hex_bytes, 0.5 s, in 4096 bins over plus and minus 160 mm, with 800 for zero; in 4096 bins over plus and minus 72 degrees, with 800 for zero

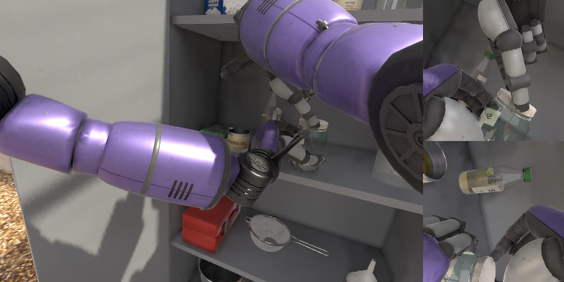R 309 128 678, 65 74 -16, 24 0 97, 47, tips 26 32 218, 26 130 219, 11 79 109, -18 75 98, -38 74 89. L 313 218 668, 88 24 40, 32 31 -89, 92, tips 26 -25 217, 37 -147 220, 7 -139 220, -22 -137 213, -48 -141 191. Camera 292, 2 31 95, 100 -6 0

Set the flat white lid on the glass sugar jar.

80B7FA82F7F48007F3B217E164B84D7D19AF8548008008008107FA8087E580C7FB8008008008008008008A8800800800800800800800800800800800800800800800
